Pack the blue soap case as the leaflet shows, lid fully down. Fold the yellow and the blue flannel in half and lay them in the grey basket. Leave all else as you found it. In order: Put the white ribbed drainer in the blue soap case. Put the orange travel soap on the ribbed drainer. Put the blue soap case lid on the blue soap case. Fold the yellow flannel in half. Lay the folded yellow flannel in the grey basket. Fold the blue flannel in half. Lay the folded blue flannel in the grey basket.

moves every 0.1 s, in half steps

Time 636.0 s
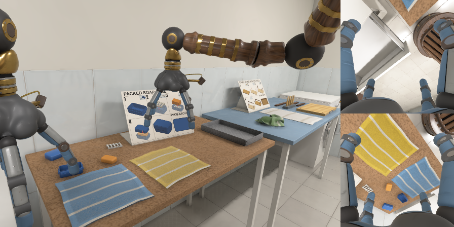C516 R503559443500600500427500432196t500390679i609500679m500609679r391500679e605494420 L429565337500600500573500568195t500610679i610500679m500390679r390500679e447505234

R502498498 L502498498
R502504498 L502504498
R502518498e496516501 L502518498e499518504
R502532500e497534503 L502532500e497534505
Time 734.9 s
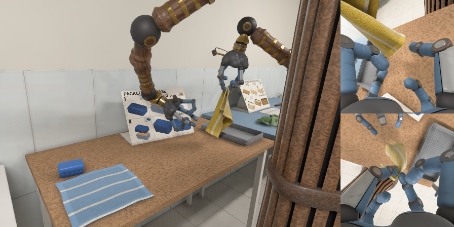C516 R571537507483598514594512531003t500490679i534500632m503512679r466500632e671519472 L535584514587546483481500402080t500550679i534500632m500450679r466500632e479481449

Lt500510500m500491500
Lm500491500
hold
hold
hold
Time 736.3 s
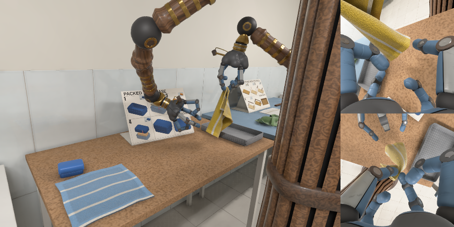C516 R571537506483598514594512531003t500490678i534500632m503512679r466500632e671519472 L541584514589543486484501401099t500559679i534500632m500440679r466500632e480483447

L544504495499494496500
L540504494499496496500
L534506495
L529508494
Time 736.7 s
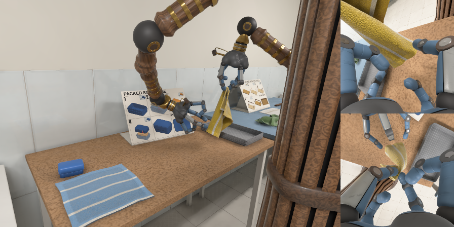C516 R571537506483598514594512531003t500490678i534500632m503512679r466500632e671519472 L550586514591541489488500401099t500559679i534500632m500440679r466500632e483487444

L527508494
L527506494
L525506495
L523506495e503506505
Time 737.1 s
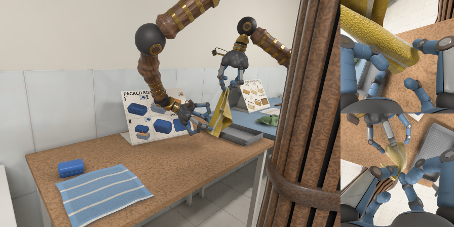C516 R571537507483598514594512531003t500490678i534500632m503512679r466500632e671519472 L555588513591541489488500401099t500559679i534500632m500440679r466500632e484489444

L515504495e501502506
hold
hold
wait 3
Lt500498500m500502500
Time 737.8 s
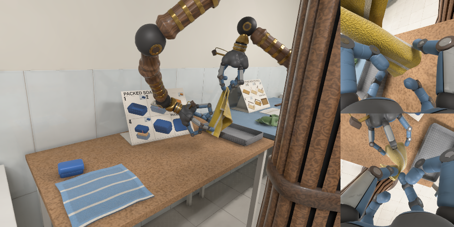C516 R571537507483598514594512531003t500490678i534500632m503512679r466500632e671519472 L557588513591541489488500401099t500559679i534500632m500440679r466500632e484489444

Lt500491503m500506502
Lt500491503
Lt500489502m500506502
Lt500485500m500508501
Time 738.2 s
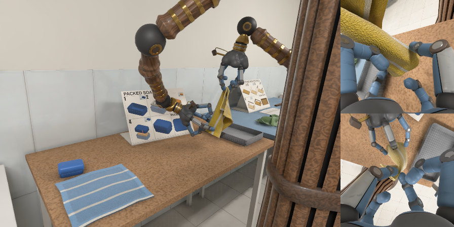C516 R571537507483598514594512531003t500490678i534500632m503512679r466500632e671519472 L557588513591541489488500401082t500548681i534500632m500446681r466500632e484489444

Lt500484498m500509500
Lt500484498m500510500
Lt500490498m500510499
Lm500510499
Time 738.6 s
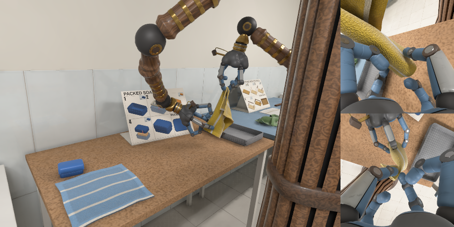C516 R571537507483598514594512531003t500490678i534500632m503512679r466500632e671519472 L557588513591541489488500401053t500531679i534500632m500458681r466500632e484489444

Lm500511498
Lm500511498
Lt500498499
Lt500497498
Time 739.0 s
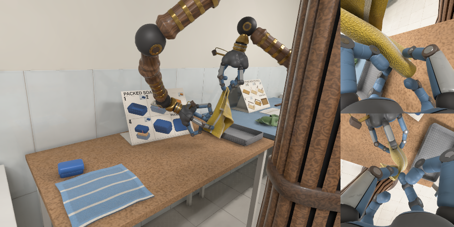C516 R571537507483598514594512531003t500490679i534500632m503512679r466500632e671519472 L557588513591541489488500401040t500529678i534500632m500469679r466500632e484489444

hold
hold
hold
hold
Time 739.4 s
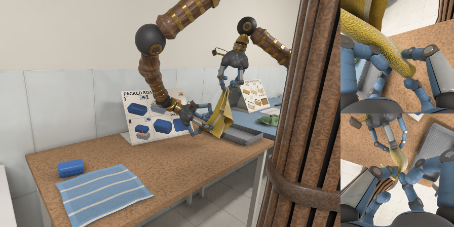C516 R571537507483598514594512531003t500490678i534500632m503512679r466500632e671519472 L557588513591541489488500401037t500527677i534500632m500470679r466500632e484489444

hold
hold
Lt500493500m500506500
Lt500494504
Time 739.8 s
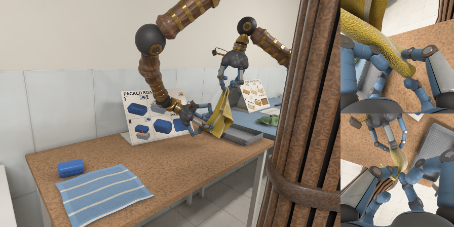C516 R571537507483598514594512531003t500490678i534500632m503512679r466500632e671519472 L557588513591541489488500401032t500524677i534500632m500472679r466500632e484489444

Lt500494504m500507500
Lt500494503m500507500
Lt500489499m500507500
Lt500488497m500507500
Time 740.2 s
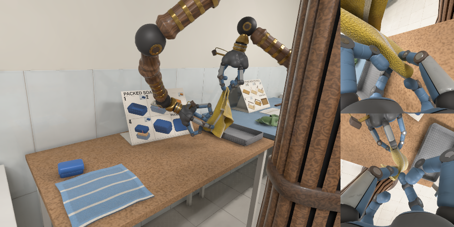C516 R571537507483598514594512531003t500490679i534500632m503512679r466500632e671519472 L557588513591541489488500401015t500514680i534500632m500480680r466500632e484489444

Lm500507499
Lm500508498
Lt500498498m500509497
Lm500510496
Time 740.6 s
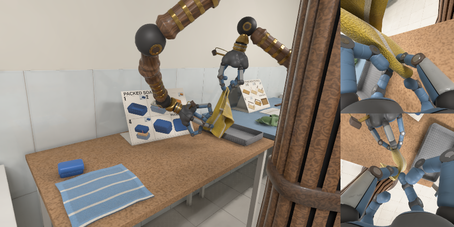C516 R571537507483598514594512531003t500490679i534500632m503512679r466500632e671519472 L557588513591541489488500401004t500509678i534500632m500486679r466500632e484489444

Lm500511495
hold
Lm500510495
hold
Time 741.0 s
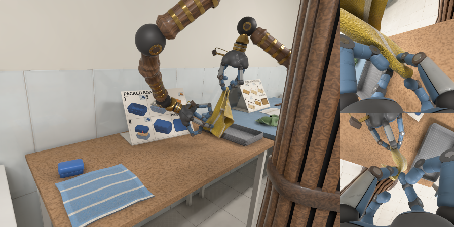C516 R571537507483598514594512531003t500490679i534500632m503512679r466500632e671519472 L557588513591541489488500401003t500511678i534500632m500488679r466500632e484489444

hold
R513504493502490500500 L491492506502504510500
R525514491503476497500 L478486513505506522500
R532520489503468497500 L471482517506508529500
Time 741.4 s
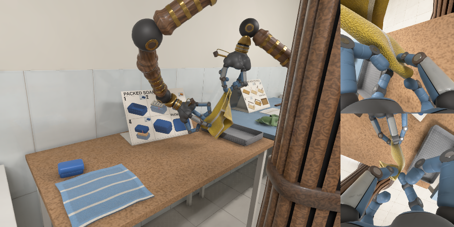C516 R574539506482597514590510542003t500490679i534500632m503512679r466500632e673520470 L554587515585550487485501401003t500511678i534500632m500488679r466500632e481485445

R532522487503466495500 L471480517507510531500
R530524489505466495500e528510490 L471476517507510531500e463428537
R528528490505466495500e528508490 L472474514507510531500
R527530492503466495500 L476472513509510531500
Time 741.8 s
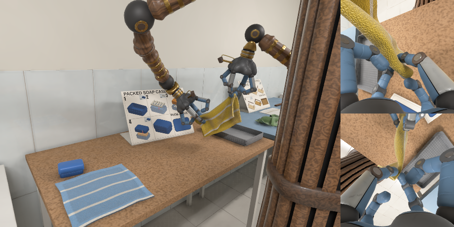C516 R580545504482598512577506564003t500490679i534500632m502512679r466500632e680523466 L547583519570570484477501403003t500511679i534500632m500488679r466500632e473469452

R525532493503466495500 L478470511509510531500
R521534493503466495500 L482466510509510531500
R520536496503468495500 L484464510509508531500
R518538498503468495500 L487464507511508530500
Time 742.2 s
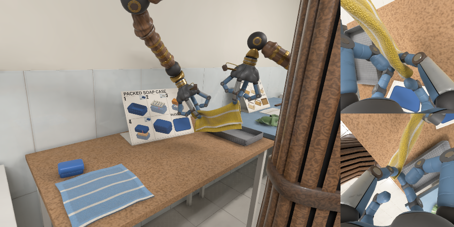C516 R584553503483598510558502582003t500490679i534500632m502512679r466500632e685526462 L541577521551585485470501405003t500511679i534500632m500488679r466500632e468452460

R516540499501466496500 L489464504510510528500e493416551
R512536499501468494500 L493466504510510527500e498424549
R508530500501474496500 L495470503509508523500e500450529
R506520499502484498500 L498482500505504513500e500482508
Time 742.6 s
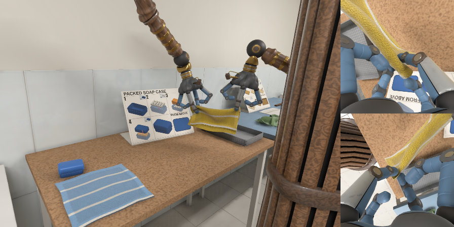C516 R586561504484599507539499592003t500490679i534500632m501512679r466500632e688526460 L539571523533594489463502407003t500511679i534500632m499488679r466500632e467436469

L500492498
hold
hold
hold
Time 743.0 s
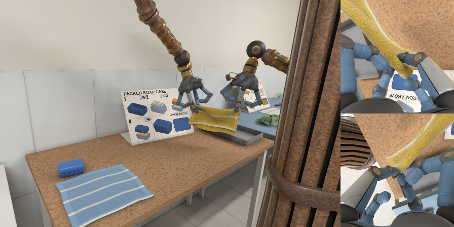C516 R586562503485599507538499593003t500490679i534500632m501512679r466500632e688527460 L539570523533594489463502407003t500511679i534500632m499488679r466500632e467435469

L503498497
R504498499
L503498495500500502500
hold
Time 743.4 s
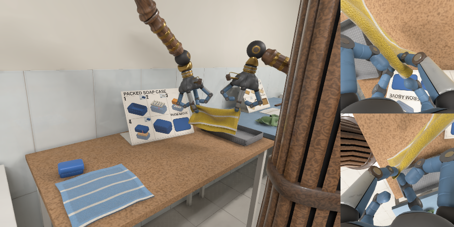C516 R586561504485599507538499593003t500490679i534500632m501512679r466500632e688527460 L539570523532594489463501407003t500511679i534500632m499488679r466500632e467435469

L501498496
hold
hold
hold
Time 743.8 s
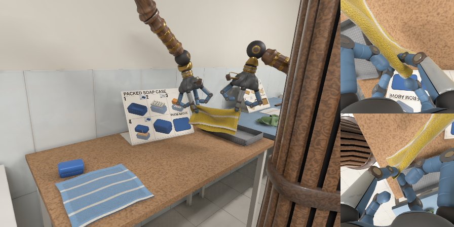C516 R586561504485599507538499593003t500490679i534500632m501512679r466500632e688527460 L539570522532594489463501407003t500511679i534500632m499488679r466500632e467435469

hold
hold
hold
hold
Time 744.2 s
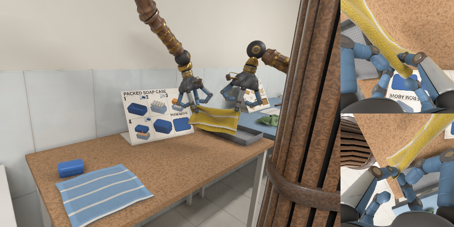C516 R586561504485599507538499593003t500490679i534500632m501512679r466500632e688527460 L539570522532594489463501407003t500511679i534500632m499488679r466500632e467435469

hold
hold
hold
hold
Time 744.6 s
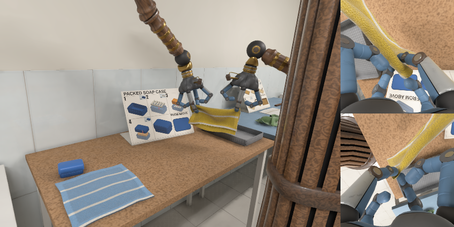C516 R586561504485599507538499593003t500490679i534500632m501512679r466500632e688527460 L539570522532594489463501407003t500511679i534500632m499488679r466500632e467435469

R511502512500508500500 L520502524500508500500
R520508524500516500500 L538508551502516500500e523542548
R526512535500520502500 L549512567500520502500e531558557
R529514539502522502500 L548512571500522502500
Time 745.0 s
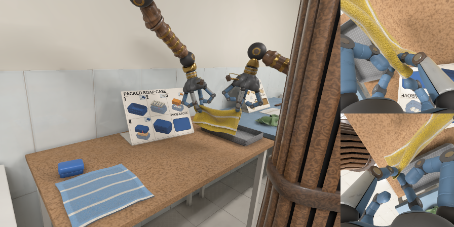C516 R590563509485598509547499588003t500490679i534500632m501512679r466500632e689527459 L545572532531594486454502411003t500511679i534500632m499488679r466500632e471442478

R529512539502522500500e509498504 L550510571502522502500
R528512537500522500500e508496510 L550510571503522503500
R528512537500524500500 L550510571503522503500
R528514537502524500500 L548510570502522502500
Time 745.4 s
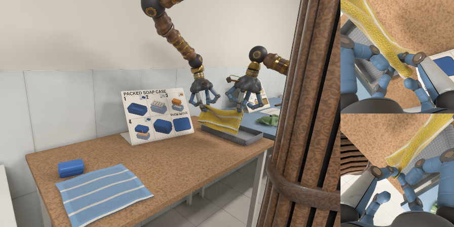C516 R596567519487598511563499577003t500490679i534500632m502512679r466500632e691527459 L557575550526595481438501422003t500511679i534500632m499489678r466500632e481448496

R526512537502522500500 L548510570502522502500e561524575
R526510535502520500500 L547510568502522502500e565520574
R522508528502518500500 L543508558502518502500e558518561
R516506519500512500500 L534508544502514502500e546516543
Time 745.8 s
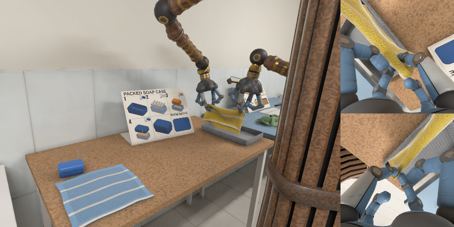C516 R601569527489598514574499568003t500490679i534500632m502512679r466500632e692527459 L566578564522595477427501432003t500511679i534500632m498489678r466500632e494453511

R508502509500506500500 L519502522
L505498505
hold
hold
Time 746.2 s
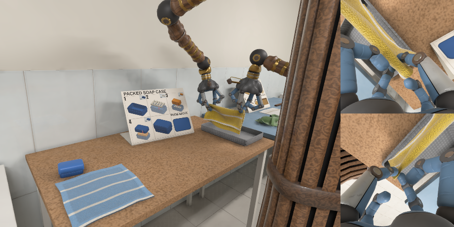C516 R601570527489598514575499566003t500490679i534500632m502512679r466500632e692527459 L567578566522595478426501433003t500511679i534500632m498489678r466500632e497454513

hold
hold
L502498502
hold
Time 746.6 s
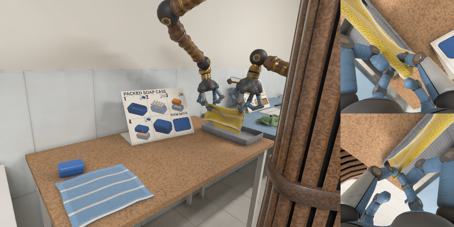C516 R602570527489598514575499566003t500490679i534500632m502512679r466500632e692527459 L567578566522595478426501433003t500511679i534500632m498489678r466500632e497454513

hold
hold
hold
hold
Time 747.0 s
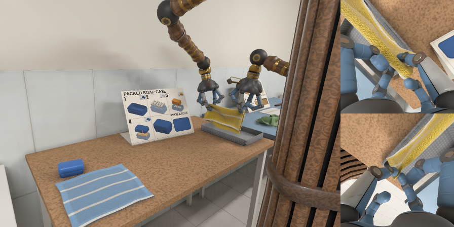C516 R601570527489598514575499566003t500490679i534500632m502512679r466500632e692527459 L567578566522595478426502433003t500511679i534500632m498489678r466500632e497454513

hold
hold
hold
hold
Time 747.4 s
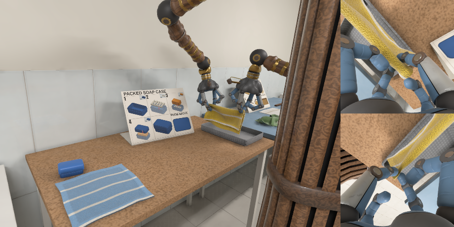C516 R601570527489598514575499566003t500490679i534500632m502512679r466500632e692527459 L567578566522595478426501433003t500511679i534500632m498489678r466500632e497454513

hold
hold
hold
hold
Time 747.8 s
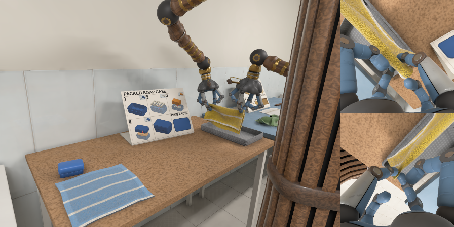C516 R601570527489598514575499566003t500490679i534500632m502512679r466500632e692527459 L567578566522595478426501433003t500511679i534500632m498489678r466500632e497454513

hold
hold
hold
R513524503 L511518504498500502500
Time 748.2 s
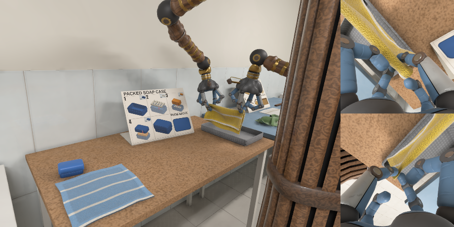C516 R602570528489598514575499566003t500490679i534500632m502512679r466500632e692527459 L567579567522595478426501433003t500511679i534500632m498489678r466500632e497454513

R523550509 L521540512497500505500
R530562514 L528550514497500507500
R533560520 L526548517498500509500e557530535
R536554523499500504500 L528544516497502513500t500496498e569524543
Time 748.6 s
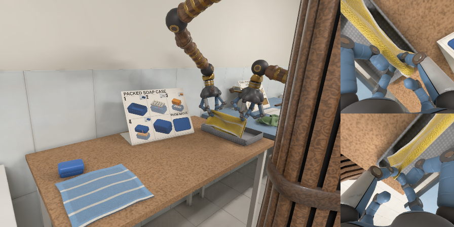C516 R608584532489599513575499567003t500490679i534500632m502512679r466500632e693529454 L572590570517595475426495433003t500511679i534500632m498489678r466500632e507461519

R538546526495500507500 L529538518494502520500e582520548
R541542528493500508500 L531532520492502522500e593520550
R541542530493500508500 L529528520493502524500e600520548
R542540532495500507500 L529524522493502524500
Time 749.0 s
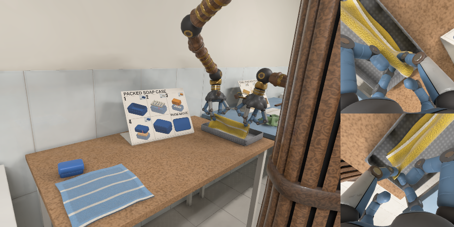C516 R616594539484598508574507566003t500490679i534500632m502512679r466500632e695529453 L578597575501595468427479435003t500512679i534500632m498489678r466500632e526465530

R541540530495500507500 L529524520491502523500
R541540530494500510500 L526522517491502523500
R537536529494500510500 L521518514492500520500
R532530524493500508500 L519516512493500516500
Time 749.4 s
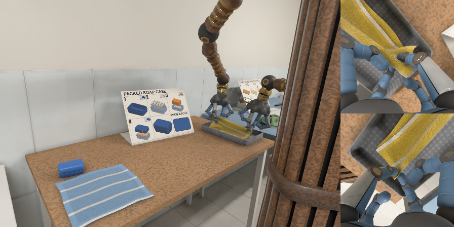C516 R624602545478597503574515566003t500489679i534500632m502511679r466500632e698528456 L582602579487591461431463438003t500512679i534500632m499489678r466500632e548471535

R527520519495500507500 L516512509494502511500
R514510509 L511506504497502507500
R506502501e509496514
hold
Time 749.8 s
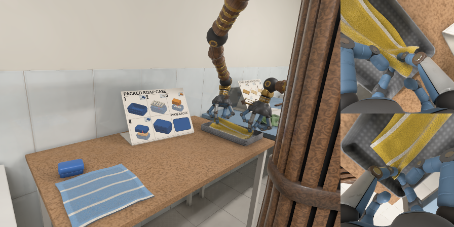C516 R626605548475597502573518566003t500489679i534500632m502511679r466500632e700527458 L584604580483590459432459439003t500512679i534500632m499489678r466500632e559475535

hold
hold
hold
L501496496
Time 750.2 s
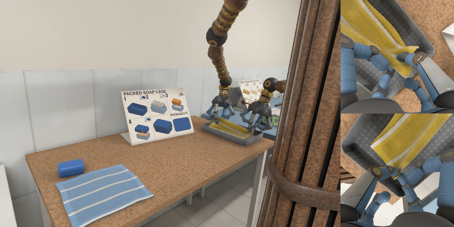C516 R626605548475597502573517566003t500489679i534500632m502511679r466500632e700527458 L584604580483590459432459439003t500512679i534500632m499489678r466500632e559475536

hold
hold
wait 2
Rt500488502m498507501
hold
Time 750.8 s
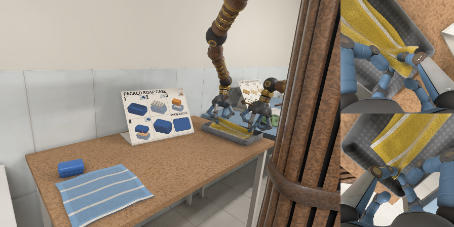C516 R626605548475597502573517566004t500488679i534500632m502511678r466500632e700527458 L584604580483590459432459439003t500512679i534500632m499489678r466500632e559475536

Rt500488502
Rt500488501m500507500
Rt500488501m500507500
Rt500488501m500507500
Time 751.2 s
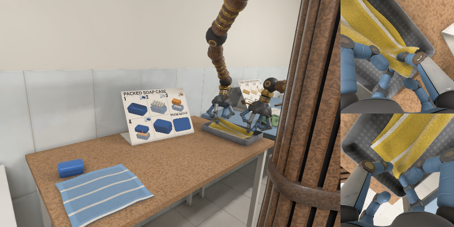C516 R626605548475597502573517566030t500471681i534500632m500520679r466500632e700527458 L584604580483590459432459439003t500512679i534500632m499489678r466500632e559475536

Rt500488500m500507500
Rt500488500m500507500
Rt500491499m500507500
Rt500497498m500507499
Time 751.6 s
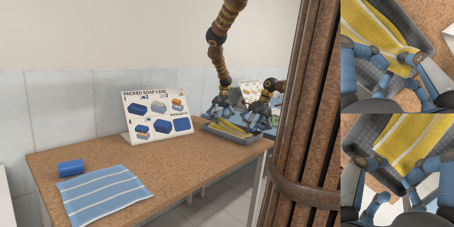C516 R626605548475597502573517566052t500457681i534500632m500528679r466500632e700527458 L584604580483590459432459439003t500512679i534500632m499489678r466500632e559475536

Rt500502497m500507499
Rt500505497m500507499
Rt500504497m500509501
Rm500508501
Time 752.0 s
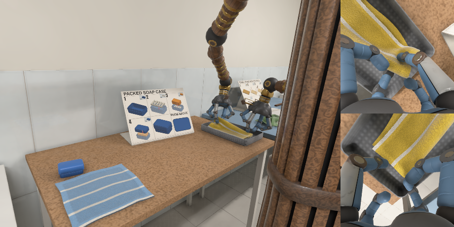C516 R626605548475597502573517566057t500460678i534500632m500536678r466500632e700527458 L584604580483590459432459439003t500512679i534500632m499489678r466500632e559475536

R501498496
hold
Rt500500501
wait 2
Rt500499500 Lt500512502m501493501
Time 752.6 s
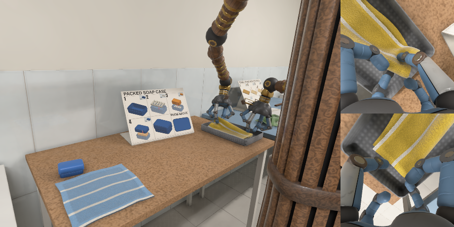C516 R626605547475597502573517566061t500461677i534500632m500542679r466500632e700527458 L584604580483590459432459439003t500512679i534500632m499489678r466500632e559475536

hold
Lt500512502
Lt500512501m501493500
Lt500512501m500493500
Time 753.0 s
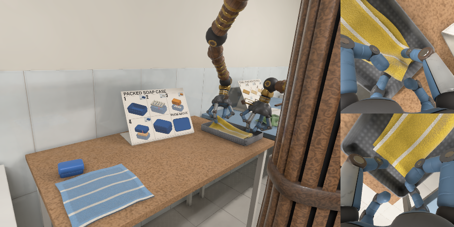C516 R626605547475597502573517566062t500460677i534500632m500542679r466500632e700527458 L584604580483590459432459439027t500528681i534500632m500482678r466500632e559475536

Rt500501500 Lt500512501m500493500
Lt500512500m500493500
Lt500512500m500493500
Lt500508499m500493500
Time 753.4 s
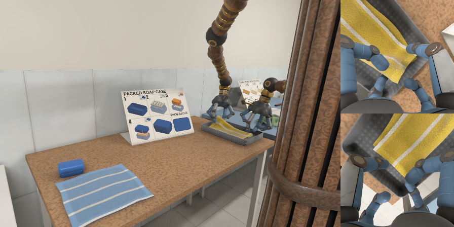C516 R626605547475597502573517566061t500461677i534500632m500542679r466500632e700527458 L584604580483590459432459439050t500543682i534500632m500473678r466500632e559475536

Lt500502498m500493499
Lt500498497m500493499
Lt500496497m500492500
Lt500495497m500490501
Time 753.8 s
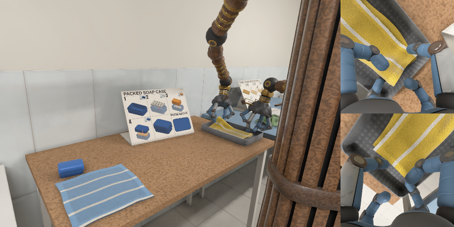C516 R626605547475597502573517566061t500461677i534500632m500542679r466500632e700527458 L584604580483590459432459439057t500542679i534500632m500465678r466500632e559475536

Lm500491501
Lt500498499m500494501
R502494498 L506494501502500500500
R502480498500500498500 L515488513509500494500
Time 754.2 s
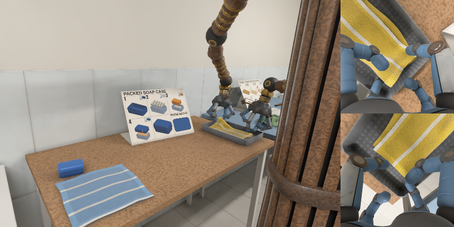C516 R626604547475597502573517566061t500461677i534500632m500542679r466500632e700527458 L584603581483590460431461439061t500539677i534500632m500458679r466500632e559474536

R503464497502500498500 L524482526516500488500
R503452495503500497500 L527474531519500484500e465472508
R505450495 L524464527519502484500
R505452495501500496500 L516448517513500485500
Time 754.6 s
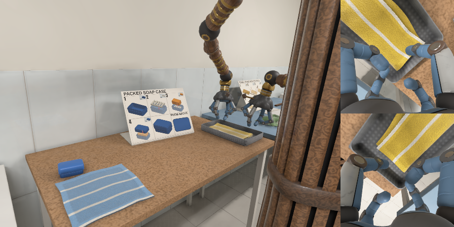C516 R627594547477597504574515566061t500461677i534500632m500542679r466500632e700528457 L590598588493596473428477435062t500539677i534500632m500458679r466500632e550468537

R503456495501500496500 L508438507508498488500
R502464498 L502442502506498490500e455464501
R504476499 L502458498503500493500e474472502
R503488497 L501478496
